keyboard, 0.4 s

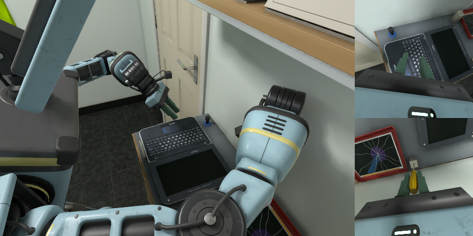R 225 494 381, 1 100 2, -33 -1 94, 19. L -27 517 642, 63 77 -12, -19 0 -98, 31. Base. Camera 663, -2 65 76, 100 3 0

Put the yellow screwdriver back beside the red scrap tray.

R> f17 x19
